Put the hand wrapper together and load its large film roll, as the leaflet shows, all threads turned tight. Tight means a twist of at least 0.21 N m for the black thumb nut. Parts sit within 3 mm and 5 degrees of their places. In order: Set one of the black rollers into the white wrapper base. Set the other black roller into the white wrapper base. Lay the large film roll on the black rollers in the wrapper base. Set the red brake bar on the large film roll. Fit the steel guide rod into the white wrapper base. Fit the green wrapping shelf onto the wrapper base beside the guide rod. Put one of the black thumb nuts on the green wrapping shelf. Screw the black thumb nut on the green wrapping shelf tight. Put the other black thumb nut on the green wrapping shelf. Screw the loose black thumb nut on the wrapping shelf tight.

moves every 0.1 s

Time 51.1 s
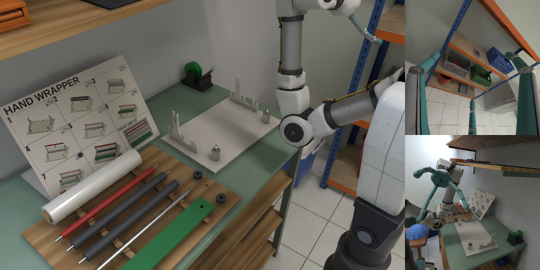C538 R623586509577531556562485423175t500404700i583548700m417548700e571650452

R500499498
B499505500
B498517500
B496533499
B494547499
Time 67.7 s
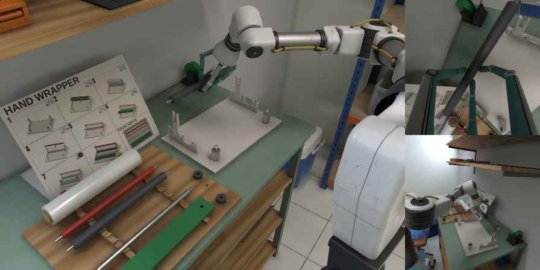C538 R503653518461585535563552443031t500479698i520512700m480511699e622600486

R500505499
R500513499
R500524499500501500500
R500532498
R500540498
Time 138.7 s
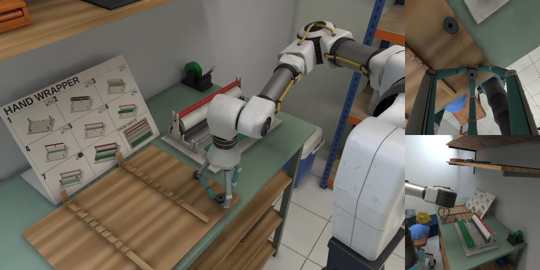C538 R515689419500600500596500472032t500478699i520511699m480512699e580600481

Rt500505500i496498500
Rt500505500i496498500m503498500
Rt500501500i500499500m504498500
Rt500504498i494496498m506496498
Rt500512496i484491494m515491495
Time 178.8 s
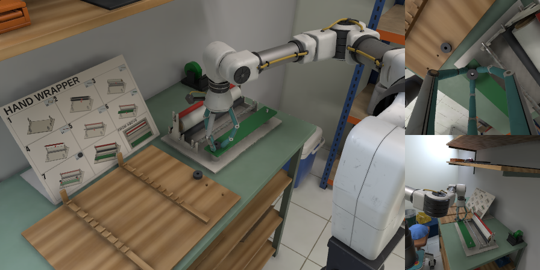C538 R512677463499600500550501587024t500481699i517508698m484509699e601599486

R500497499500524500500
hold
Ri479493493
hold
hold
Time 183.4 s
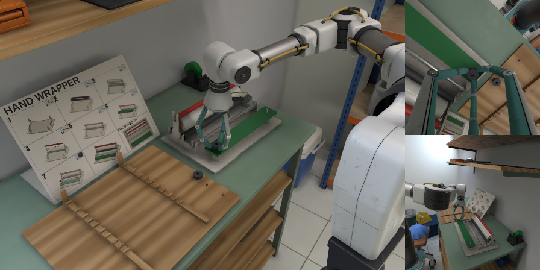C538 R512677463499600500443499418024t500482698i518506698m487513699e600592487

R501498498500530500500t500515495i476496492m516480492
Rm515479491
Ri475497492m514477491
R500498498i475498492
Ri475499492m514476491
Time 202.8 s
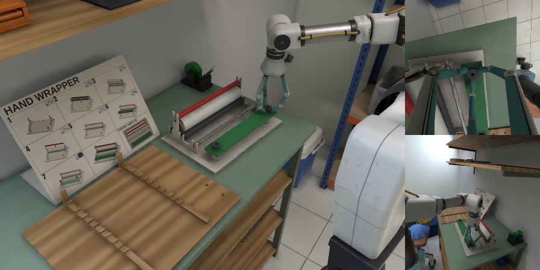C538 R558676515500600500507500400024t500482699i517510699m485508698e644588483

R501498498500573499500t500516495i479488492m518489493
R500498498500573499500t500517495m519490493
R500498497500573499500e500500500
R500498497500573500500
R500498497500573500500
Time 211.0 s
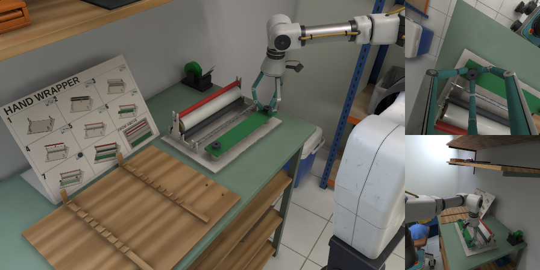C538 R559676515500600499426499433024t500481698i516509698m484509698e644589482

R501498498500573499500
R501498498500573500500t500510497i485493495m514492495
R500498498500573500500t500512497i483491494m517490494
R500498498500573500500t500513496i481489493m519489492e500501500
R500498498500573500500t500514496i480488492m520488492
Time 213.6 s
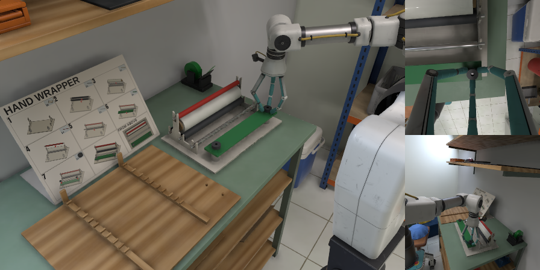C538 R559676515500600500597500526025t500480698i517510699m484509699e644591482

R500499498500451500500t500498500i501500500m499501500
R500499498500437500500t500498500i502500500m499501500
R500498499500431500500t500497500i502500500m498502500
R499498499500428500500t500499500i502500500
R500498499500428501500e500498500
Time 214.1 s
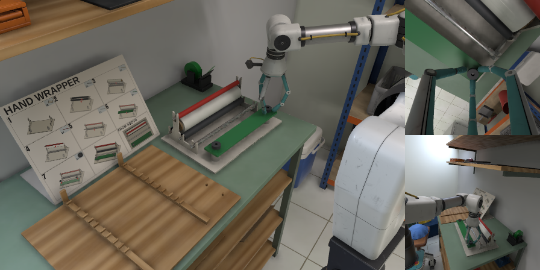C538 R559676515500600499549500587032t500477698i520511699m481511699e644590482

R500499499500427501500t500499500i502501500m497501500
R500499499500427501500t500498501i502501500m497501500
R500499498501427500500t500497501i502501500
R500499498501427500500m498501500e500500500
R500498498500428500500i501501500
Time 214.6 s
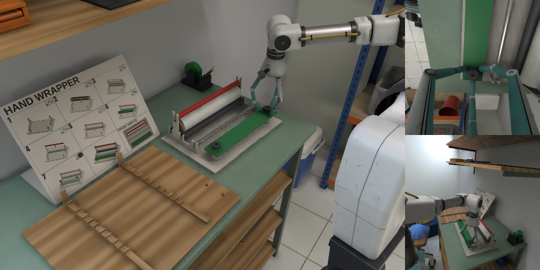C538 R559677515500600500453500588038t500474699i522513699m478513699e644590482

R500498499500428500500
R500499499500427500500t500499500e500499500
R500499499500427500500
R500498498500427500500
R500498498500427500500e500499500
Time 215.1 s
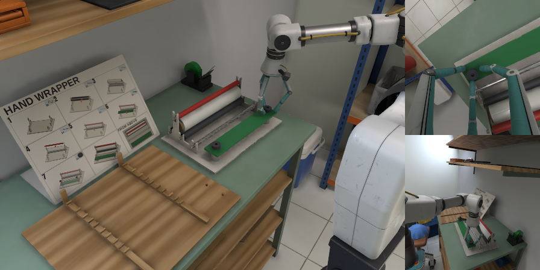C538 R559676515500600499400500508040t500473699i523513699m477513699e644589482

R500499498500427500500
R500499499500427501500
R500499499500427501500e501498500
R500498499501428501500
R500498499501428500500
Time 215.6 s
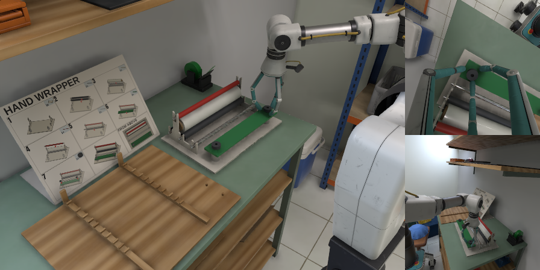C538 R559677515500600499440499420040t500473699i523513699m477513699e644588483

R499498498501427500500
R500499498500427500500e500497500
R500499498500427500500
R500498499500427500500
R500498499500427500500
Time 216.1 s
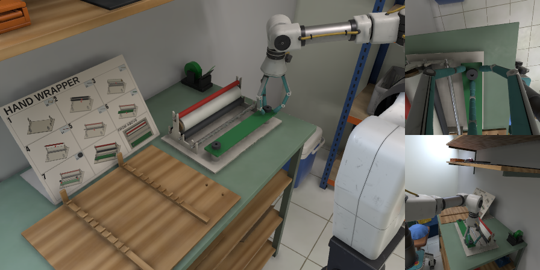C538 R559677515500600499535499406040t500473699i523513699m477513699e644588483

R500498499500427501500
R500499498500431501500e500500500
R500499498501450501500
R500499498501471500500
hold
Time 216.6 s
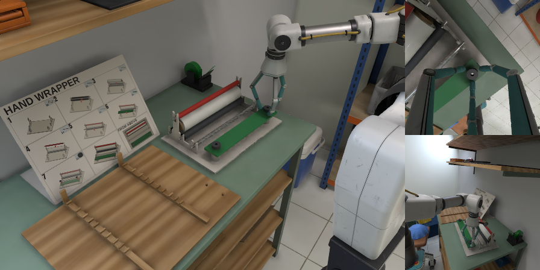C538 R559677515500600500592500461040t500473699i523513699m477513699e644588483

hold
hold
hold
hold
R500498499500501500500t500504500i496498500m503498500
hold
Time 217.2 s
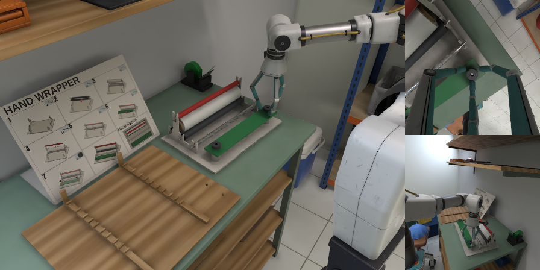C538 R559677515500600500593500464036t500476699i521512699m479512699e644588483

R500498498500502500500t500504500i496498500
R500498498500503500500t500504500i496498500m503498500
R500499498500505500500t500504500i497498500
R500499499500511500500m503498500
R500499499500528500500i497498499
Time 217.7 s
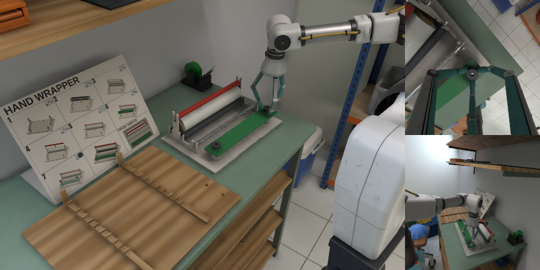C538 R559676515500600500590500457028t500480699i518510699m483510699e644588483

R500499498500548500500t500507498i491495497m507496498
R500499498500562500500i489494496m508495497e500500500
R500499498500569500500t500508497i489494496m509495497
R500499498500571500500t500509497i487493496m510494497
R500499498500573499500t500511497i485492495m512493496
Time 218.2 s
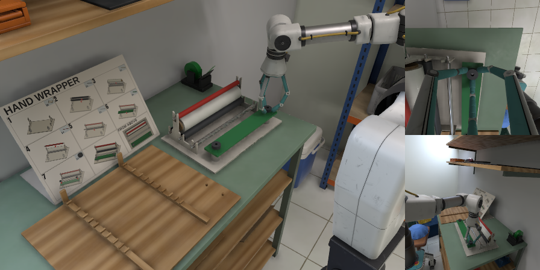C538 R559677515500600500527500404025t500481699i516509699m484509699e644588483

R500499498500573499500t500511497e500500500
R500498498500573500500
R500498498500573500500t500512496i485492494m514492495
R500499498500573500500t500511497i486492495m512493496
R500499498500573500500e500501500
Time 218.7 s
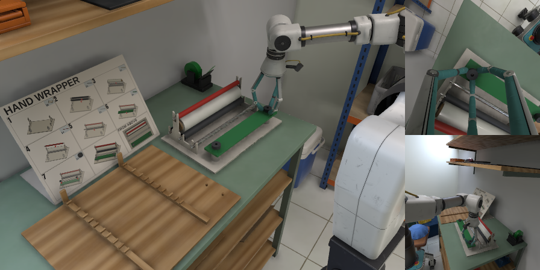C538 R559677515500600500433500426024t500481699i516510699m484509699e644589483

R500498498500573500500t500512497i485491495m514492495
R500498498500573500500t500511497i486492495m513493495
R500499498499573500500
R500499498499573500500e500501500
R500499498500573500500
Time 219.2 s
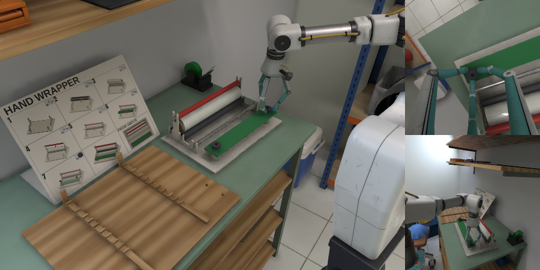C538 R559677515500600500401500517024t500481699i515510699m483509698e644589482

R500498498500573500500
R500498498500573500500
R500499498500573500500e500500500
R500499498500573500500
R500498498500572500500
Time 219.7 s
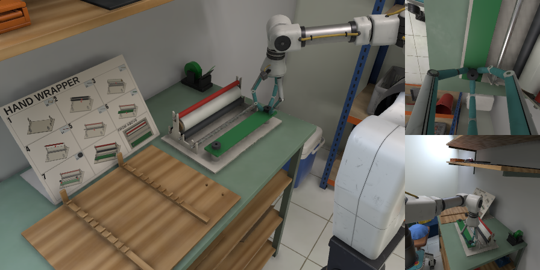C538 R559677515500600500462500592024t500482699i516510699m484510698e644589482

R500499498500573500500
R500499498499573500500e500500500
R500499498499573500500
R500498499500573500500t500511496i483489493m515491494
R500499498500573499500t500513495i481488492m518489493
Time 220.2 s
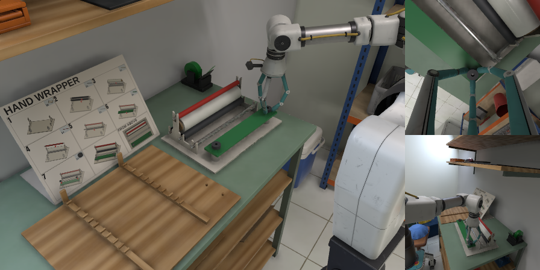C538 R559677515500600499557501582024t500482698i516510699m484510698e644590482

R500498498500573499500t500515495i478487491m520488492
R500498498500569500500t500509498i485491495m512492496e500500500
R500498498500550500500
R500498498500529500500
Rt500510497
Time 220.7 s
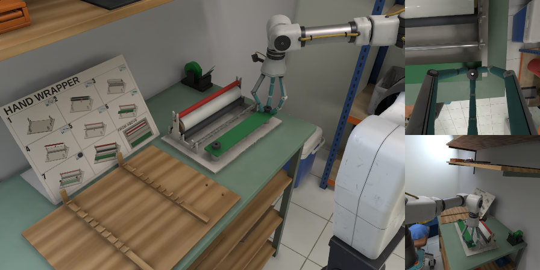C538 R559677515500600499597500523025t500481699i517509699m485510698e644590482

Rt500512496i482491493m514491495
Rt500510497i484492495m512492496
hold
Ri484492494
R500498498500497500500t500505499i492496498m506496498
R500498498500493500500t500501500i500499500m501500500
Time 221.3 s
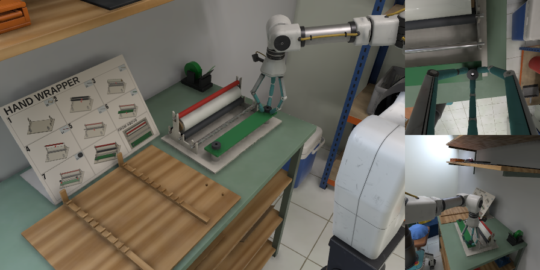C538 R559677515500600499598500522025t500481699i517510699m484510698e644590483

R500498498500480500500t500499500i501500500m499500500
R500499498500461500500t500498500i501500500m499501500
R500499499501445500500t500498500i502500500m498501500
R500499499501435501500t500497500i502501500m498502500e500500500
R500498499500431501500t500497500i503501500m497502500
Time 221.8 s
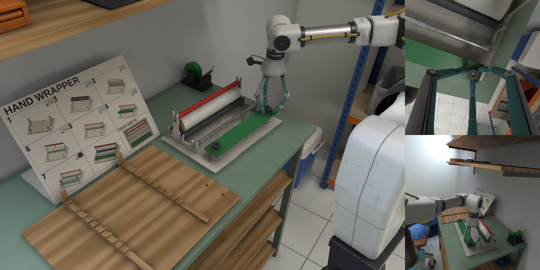C538 R559677515500600500573500568031t500478699i520511700m482511699e644590482

R501498499500430500500t500497500i503502500
R501499499500429500500t500497500m497501500e500499500
R500499498500429500500
R500499498500429500500
R499498498500429500500m499501501e500499500
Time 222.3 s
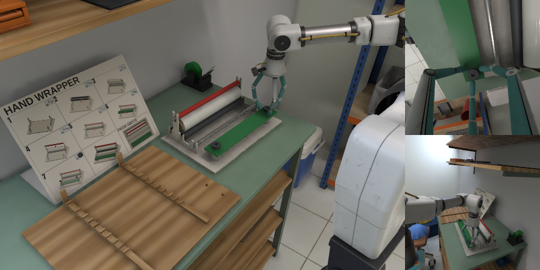C538 R559677515500600499485501599039t500474699i522513700m478513699e644590482

R500498499500429500500
R500498499500429501500t500499501
R500498499500429501500e501498500
R500499498500430501500
R500499498501430500500
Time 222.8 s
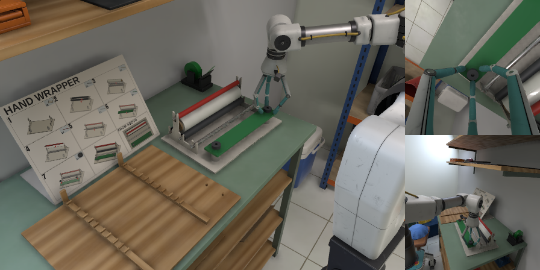C538 R559677515500600499410500543040t500473700i522513700m477514700e644589482

R500499498501429500500
R500498499501429500500e500499500
R500498499500429500500
R500499499500429500500
R499499499500429500500e500498500
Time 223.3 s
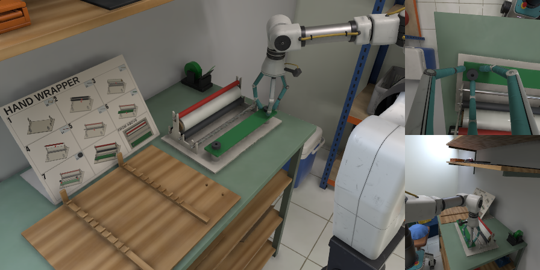C538 R559677515500600499414500449040t500473700i522513700m477514700e644589483

R500499499500429500500
R500498498500429500500
R500498498500429500500
R500498498500429501500e500499500
R500498499501429501500
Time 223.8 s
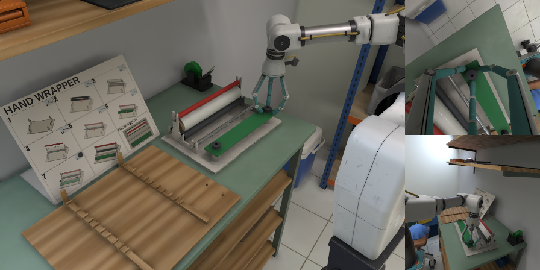C538 R559677514500600499494499400040t500473700i522513700m477514700e644589483

R500498499501430501500
R500499498501441500500
R500499498500462500500
R500499498500481500500
hold
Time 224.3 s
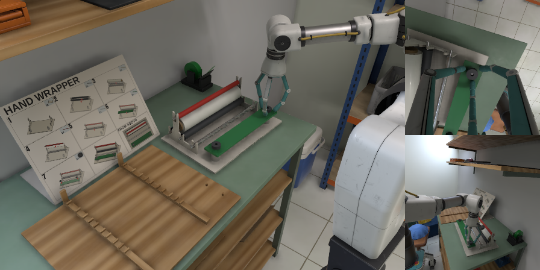C538 R559677515500600499561500420040t500473700i522513700m477514700e644589483

R500498499
hold
hold
Rt500504500i497498500m503498500
R500499498500501500500t500506500i495497500m505497500
R500499498500502500500t500506500m505497500
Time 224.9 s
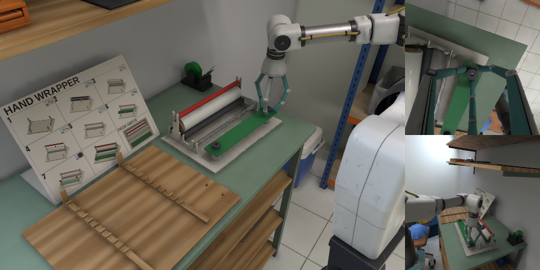C538 R559677515500600500562500421034t500477700i520511700m480512700e644589483

R500499498500503500500t500502499i499499499m501499499
R500499499500505500500t500506498i493496498m507496498
R500498499500511500500t500513496i485491495m515491495e501496500
R500498499500529500500t500519494i478487492m522487492
R500498498500548500500
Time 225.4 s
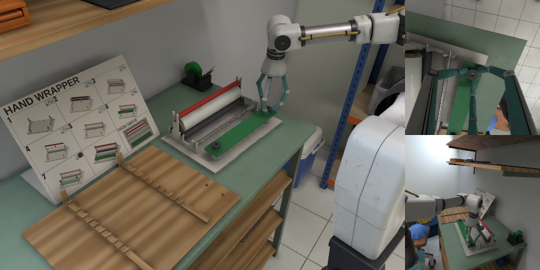C538 R559677515500600499551500414024t500481699i516509699m485511699e644588483

R500498498500562499500m519486491
R500498498500569499500i479489492m518485492
R500498498500572499500m518484492e499502500
R500498499500573500500t500514496i483492494m514486494
R500498499500573500500
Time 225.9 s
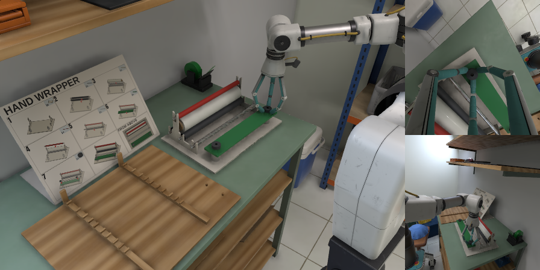C538 R559677515500600499463499407024t500481699i515509699m485510699e644589483

R500498499500573500500e500500500
R500498499500573499500m516486493
R500498498500573499500t500515495i482490493
R500498498500573499500
R501498498500574500500m518487492e500501500
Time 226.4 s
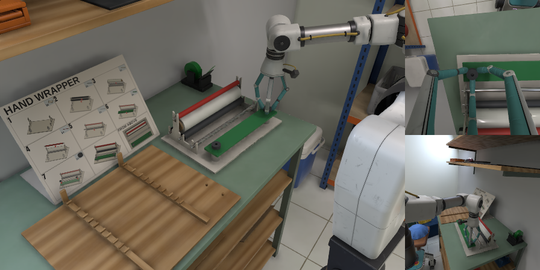C538 R559677515500600500402500481024t500481699i516509699m484509699e644589483

R501499498500574500500
R501498498500573500500t500516495i480489492m519487492
R501498498500573500500m520486491e500501500
R500498498500573500500
R500498498500573500500i479488491
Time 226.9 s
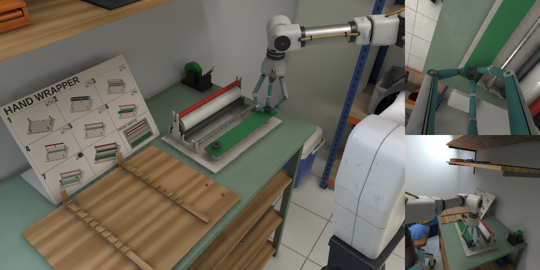C538 R559677515500600500432500573024t500481699i516509699m485510699e644589482

R500498498500573500500e500501500
R500498498500573500500
R500498498500573500500
R500498497500569500500i476492491m516483492e500501500
R499498498500563500500i475494491m514481492
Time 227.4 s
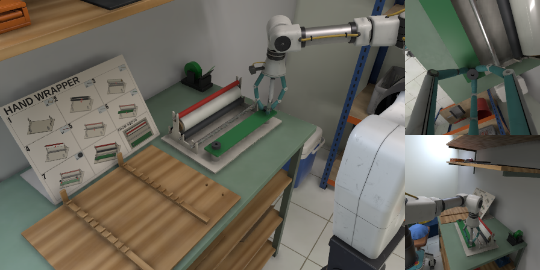C538 R559677515500600500524500597024t500482698i519505699m488513698e644590482

R499498498500554500500i473497491m512479492
R499498498500545500500i473499491m511477492
R500498498500531500500i473500491m510475492
Ri475504493m509472492
Ri476507493
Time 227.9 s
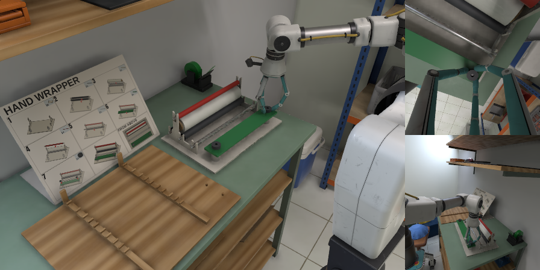C538 R558677515500600500572500569023t500482698i517501698m490516698e644590482

Rt501514496i476508494m507472493
hold
hold
R501498498500500500500t500507498i490500497m506490497
R501498498500498500500t500499500i500499500m501500500
R501498498500496500500i501501500m499500500
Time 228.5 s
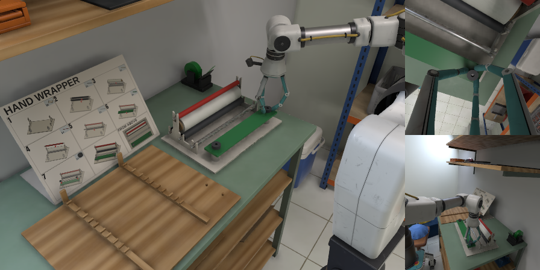C538 R558677515499600500573501568025t500482698i518501698m491518698e644590482

R501498498500493500500t500498500m497499500
R501498498500489500500t500498500i500503500m496499500
R501497498500486500500t500497500i501503500m497500500e501497500
R501491499500486500500t500491500i507509500m490501500
R500483499500488500500t500486501i513515501m484502501
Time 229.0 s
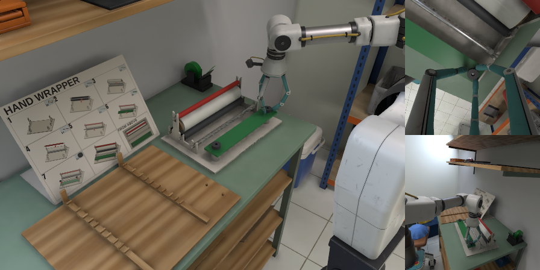C538 R559676515499600500563501578034t500476699i522505698m485518698e644590482

R500473498500487500500t500488501i511513501m485502501
R502465497500485500500i505507501m491501501
R507461492500482500500m496500500
R514461485500479500500t500499500m498499500
R523467476500477499500
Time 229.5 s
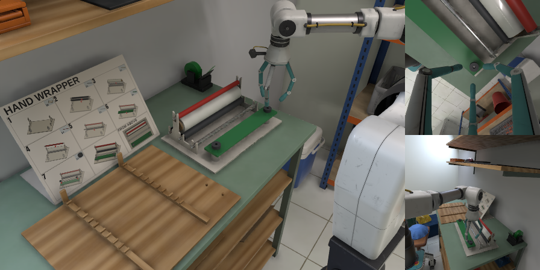C538 R561664513499600499544501590059t500464699i532518700m469519699e647586481

R531475470500475500500
R534482467500476500500
R533487468500478500500
R528490471500481499500
R522492477500485499500
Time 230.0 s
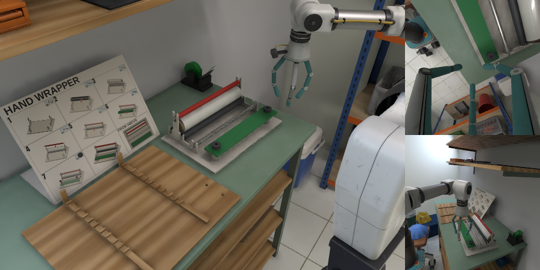C538 R573657502499600500514500599060t500464699i532518700m469518699e661585475

R515494484500490499500
R509496490
hold
R501498497499499500500
hold
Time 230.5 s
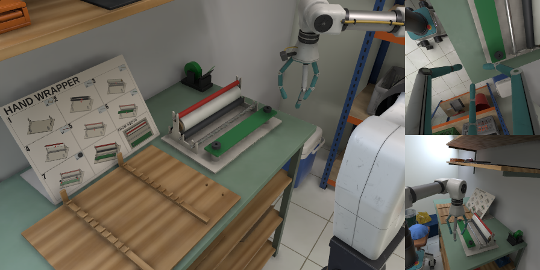C538 R577656498500600500505500600060t500464699i532518700m469518699e665585472

hold
hold
hold
hold
hold
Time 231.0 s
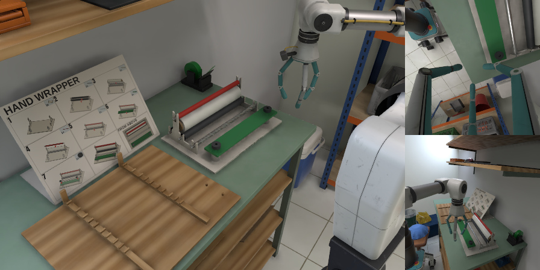C538 R577655498500600499505501600060t500464699i532518700m469518699e665585472

hold
hold
hold
hold
hold
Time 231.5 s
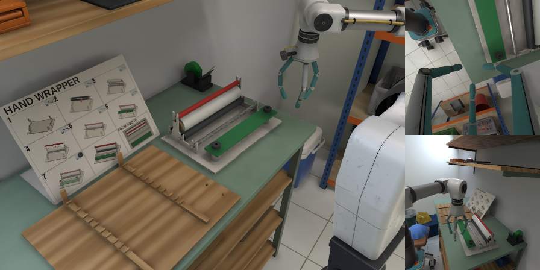C538 R577655498500600499505501600060t500464699i532518700m469518699e665585472

done
